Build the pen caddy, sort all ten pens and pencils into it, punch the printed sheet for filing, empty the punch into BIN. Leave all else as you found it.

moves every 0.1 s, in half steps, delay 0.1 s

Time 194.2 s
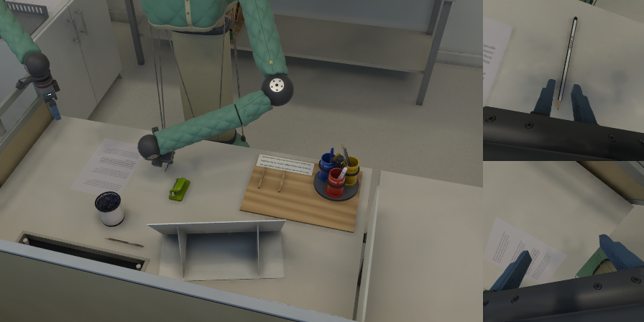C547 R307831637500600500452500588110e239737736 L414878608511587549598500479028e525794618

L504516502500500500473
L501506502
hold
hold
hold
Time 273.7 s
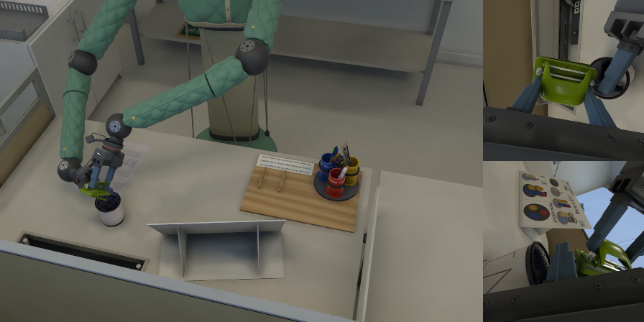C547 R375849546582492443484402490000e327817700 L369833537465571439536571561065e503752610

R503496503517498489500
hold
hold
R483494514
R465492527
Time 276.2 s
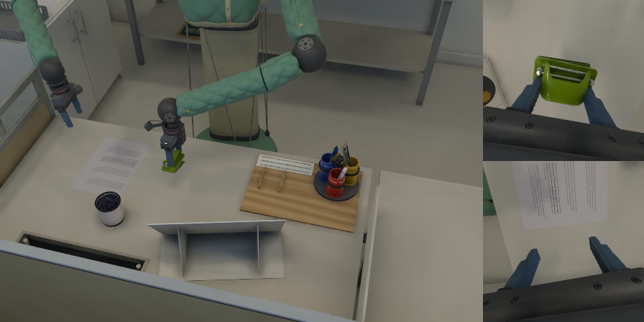C547 R331831623515598489484491402080e276741741 L428846582496600493532508595065e549750608

R487490534515510518500 L523522512509498495500
R496496511 L508506506
R503498503
hold
hold
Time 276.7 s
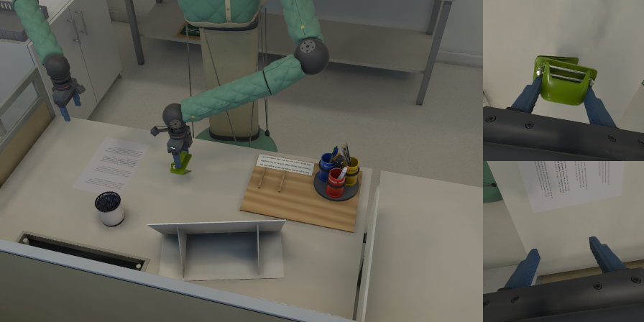C547 R327830631500600500476500403080e276740742 L434852586500600501530499595065e552753609

hold
R504496502 L503496500
hold
hold
L501496502
hold
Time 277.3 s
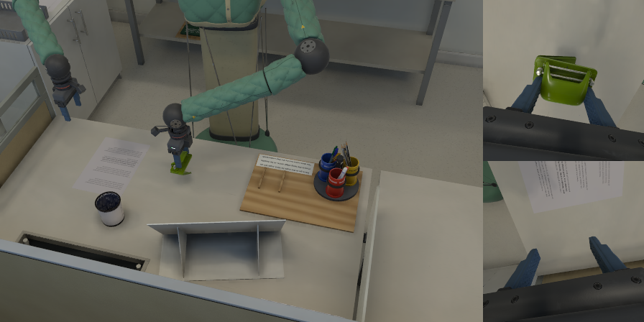C547 R327830631500600501476500403080e276740742 L435852586500600501530499595065e552752609

hold
R504496502 L498516488
L495536475500498500500
L493542472
L493540470
L493540472
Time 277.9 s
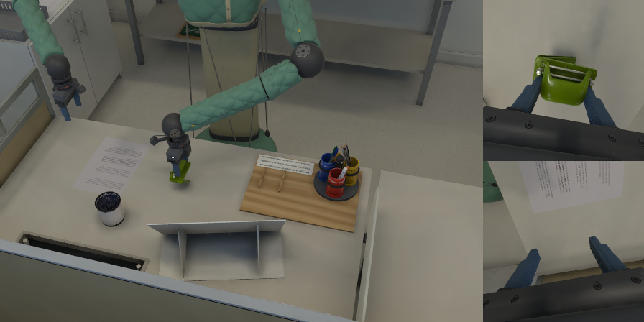C547 R328830631500600501476501403080e276740742 L433860580500600501529499596065e548757609

L495542478e459528503
L497542484
L498540488
L501534494
L500526497
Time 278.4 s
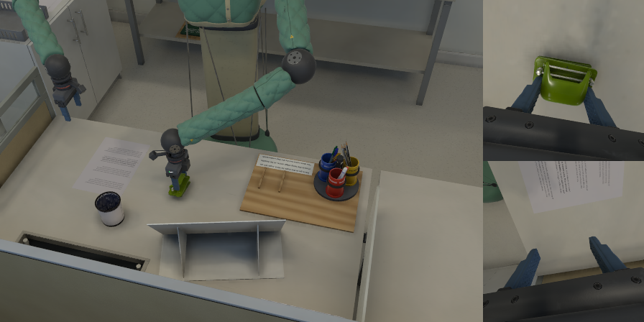C547 R328830631500600501476500403080e276740742 L431872575500600501529499596065e542764610

L502514499
L503506500
hold
L501500502500500500512
hold
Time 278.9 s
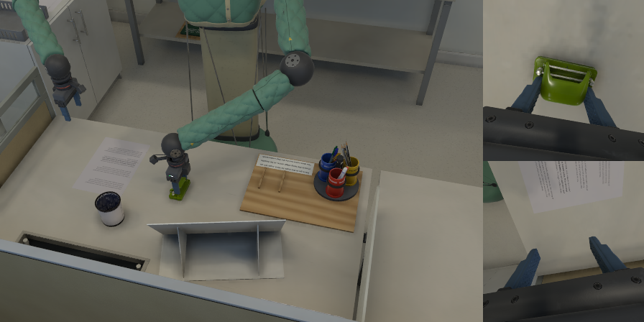C547 R328830631500600501476500403080e276740742 L431876574500600501529499596065e541767611

hold
hold
L503496503
L510502502
L514510501
L511516501
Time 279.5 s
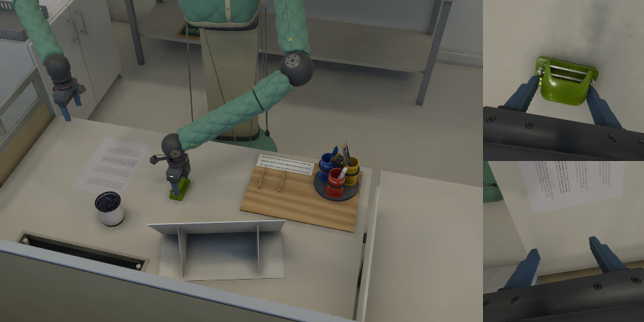C547 R328830631500600501476500403080e276740742 L432876574500600501529499596077e541767612

L506518501
L503516500
R501498502 L501520502
L503520503
hold
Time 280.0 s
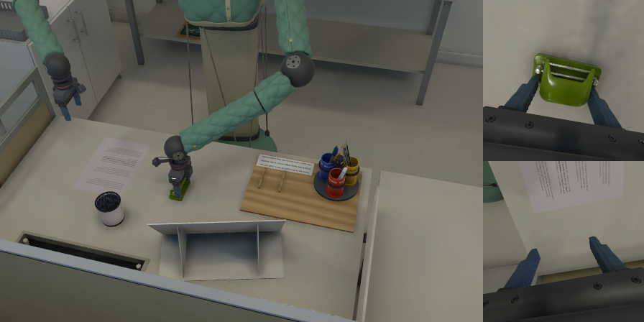C547 R328830631500600500476500403080e276740741 L433879574500600500529500596076e541769612

hold
hold
hold
hold
L503488503e483494496
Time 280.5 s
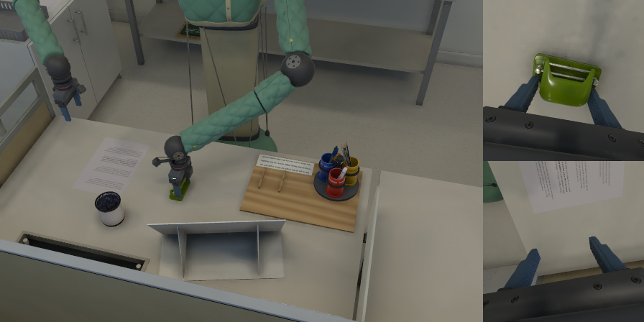C547 R328830631500600501476500403080e276740741 L433879574499600500529500596076e541769612

L503456503e491474489
L503414503e506452485
L506390511
L509384524
L511388535
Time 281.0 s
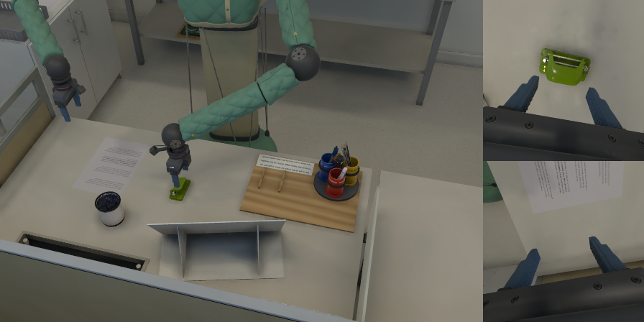C547 R327830631500600501476501403080e276740742 L433864574500600501529499596077e545759609

L512396539e519450492
L510404541e518450493
L509424536
L509442529
L507468515
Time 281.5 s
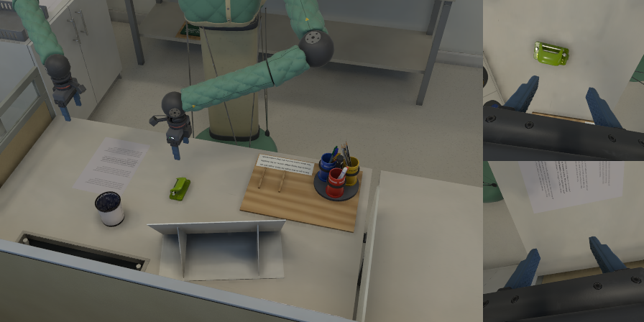C547 R328830631500600501476500403080e276740742 L436837585500600501529499596077e555745608

hold
L503498503
hold
hold
hold
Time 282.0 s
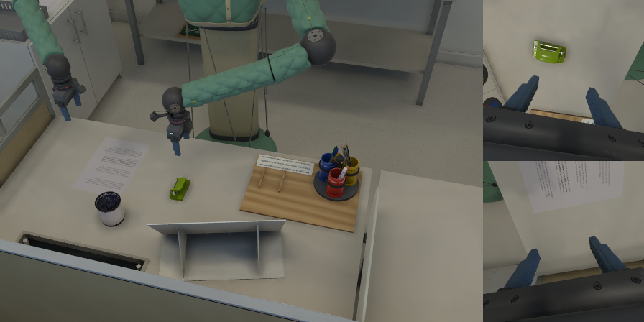C547 R328830631500600501476500403080e276740741 L436835586500600501529499596077e556743608

hold
hold
hold
hold
hold
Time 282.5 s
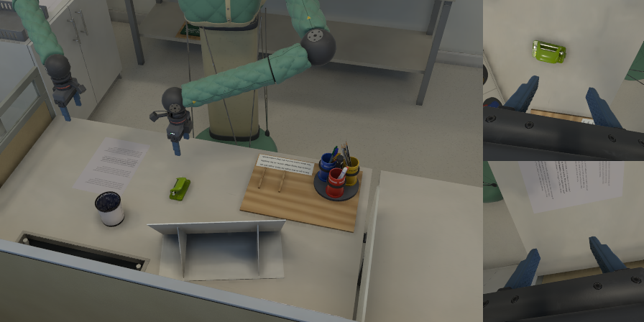C547 R328830631500600501476500403080e276740742 L436835586500600501529499596077e556743608

done
